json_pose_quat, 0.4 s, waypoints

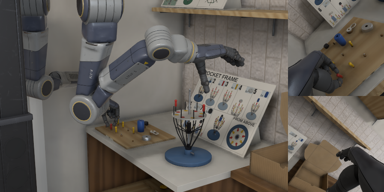R 380 -359 377, 57 -10 -82, 81 -13 58, 96, tips 15 -12 123, 21 106 124, 4 106 125, -13 107 122, -28 104 102. L 471 343 41, 0 0 -100, -95 31 0, 5, tips 15 -32 124, 16 -61 126, 6 -43 74, -10 -40 66, -22 -39 59. Base. Camera -487 -1110 597, 60 76 -24, 78 -62 0
{"right": {"position": [0.380, -0.359, 0.377], "rotation": [0.230, 0.728, 0.616, 0.195], "gripper": 0.096, "thumb": [0.015, -0.012, 0.123], "index": [0.021, 0.106, 0.124], "middle": [0.004, 0.106, 0.125], "ring": [-0.013, 0.107, 0.122], "little": [-0.028, 0.104, 0.102]}, "left": {"position": [0.471, 0.343, 0.041], "rotation": [0.001, 0.589, -0.808, 0.002], "gripper": 0.005, "thumb": [0.015, -0.032, 0.124], "index": [0.016, -0.061, 0.126], "middle": [0.006, -0.043, 0.074], "ring": [-0.010, -0.040, 0.066], "little": [-0.022, -0.039, 0.059]}, "base": [0.000, 0.000, 0.000]}

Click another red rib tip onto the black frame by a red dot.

{"right": {"rotation": [0.226, 0.729, 0.616, 0.196]}, "left": {"position": [0.472, 0.342, 0.037], "rotation": [0.001, 0.590, -0.808, -0.001], "gripper": 0.000, "thumb": [0.015, -0.038, 0.124], "index": [0.016, -0.051, 0.126], "little": [-0.021, -0.039, 0.059]}, "base": [0.001, 0.000, 0.000]}
